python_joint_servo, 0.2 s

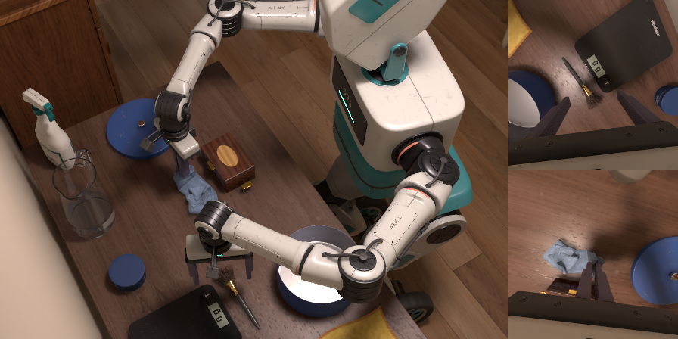R joints 94 20 -94 76 -86 89 35, 536 -95 55, 1 -1 -100, 35 -93 1, 7. L joints 106 41 -105 88 -78 86 -56, 516 234 88, 0 0 -100, 98 -18 0, 108. Torso joints 236. Base. Camera 592 889 1523, -13 -53 -84, -96 28 -3
right.servo_j([1.638, 0.350, -1.634, 1.318, -1.508, 1.550, 0.603])
right.gripper.move(0.007)
left.servo_j([1.843, 0.715, -1.828, 1.529, -1.365, 1.506, -0.975])
left.gripper.move(0.108)
torso.move(0.236)
base.move(0.000, 0.000, 0.000)

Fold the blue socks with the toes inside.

right.servo_j([1.661, 0.280, -1.620, 1.295, -1.481, 1.581, 0.770])
right.gripper.move(0.008)
